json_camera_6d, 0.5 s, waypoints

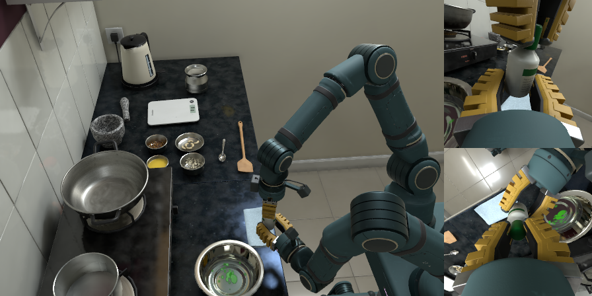R 133 165 1108, 2 75 67, -23 65 -72, 16. L 135 218 1152, -55 -55 63, 84 -38 40, 35. Camera 1073, -2 -74 -67
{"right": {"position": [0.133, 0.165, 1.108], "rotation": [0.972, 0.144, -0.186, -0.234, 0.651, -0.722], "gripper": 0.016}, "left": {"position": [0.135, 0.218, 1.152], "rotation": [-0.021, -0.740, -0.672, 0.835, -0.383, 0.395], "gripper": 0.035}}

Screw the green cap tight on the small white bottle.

{"right": {"position": [0.133, 0.166, 1.109], "rotation": [0.257, 0.643, -0.721, -0.966, 0.185, -0.179], "gripper": 0.004}, "left": {"position": [0.135, 0.218, 1.152], "rotation": [-0.022, -0.739, -0.674, 0.764, -0.447, 0.465], "gripper": 0.003}}
